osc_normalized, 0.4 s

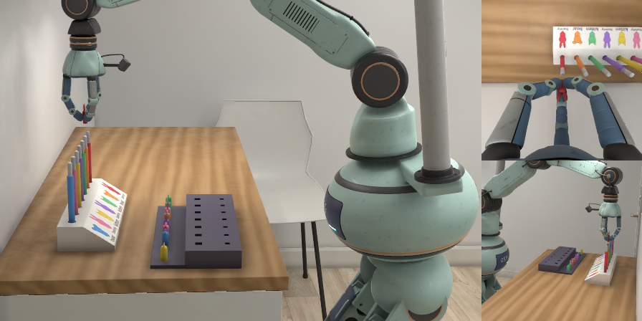R 614 -121 211, 0 0 -100, 51 86 0, 5, tips 0 -9 146, 9 5 145, -10 5 146. Base. Camera 414 1594 558, -9 -96 -26, -100 9 2

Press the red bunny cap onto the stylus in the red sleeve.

[-0.023, 0.005, -0.025, -0.003, -0.013, 0.035, 1.00, 0.000, 0.000, 0.000, 0.000, 0.000, 0.000, 0.000, 0.000, 0.000, 0.000, 0.000, 0.000]
